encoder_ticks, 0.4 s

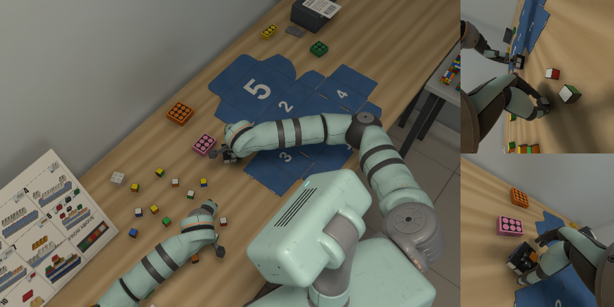R joints 79 42 -68 95 74 -105 124, 597 -111 60, 0 1 -100, 93 -36 -1, 71, tips 12 -2 105, 20 81 105, 5 81 105. L joints 51 41 -55 123 52 -91 48, 460 59 18, 27 20 -94, -60 80 0, 8, tips 13 -25 105, 13 -52 106, 5 -38 53. Torso joints 184. Base. Camera -49 247 1185, 47 -26 -84, -49 -87 -1
2948,2523,1274,3125,2885,851,3460,71,12,-2,105,20,81,105,5,81,105,2633,2514,1419,3453,2634,1017,2596,8,13,-25,105,13,-52,106,5,-38,53,184,0,0,2048

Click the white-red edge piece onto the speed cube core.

2928,2500,1258,3100,2851,857,3484,38,13,13,105,20,66,105,5,65,105,2629,2514,1417,3449,2625,1025,2592,13,13,-20,105,13,-57,106,5,-38,53,184,0,0,2048
